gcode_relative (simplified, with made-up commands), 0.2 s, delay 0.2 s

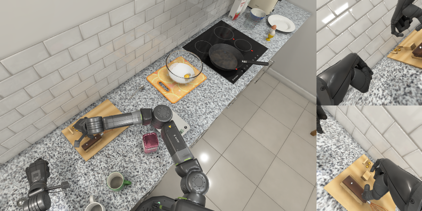R 607 -313 95, -2 1 -100, 97 -23 -2, 27, tips 16 18 107, 17 76 108, 6 44 70, -10 40 62, -22 40 55. L 699 -115 99, 34 -37 -87, -59 63 -50, 0, tips 21 -44 80, 17 -47 124, 6 -44 75, -10 -40 66, -22 -38 60. Base. Camera 211 -42 1046, 8 -52 -85, -95 -30 10

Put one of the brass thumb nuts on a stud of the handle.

T1 G91 G1 X18.6 Y-6.4 Z-0.1 A-0.2 B-0.3 C7.7 S27.5
T1 M100 (ring) 0.0 -0.1 1.9
T1 M100 (little) 0.7 -0.1 1.6
T2 G91 G1 X-0.4 Y0.2 Z0.3
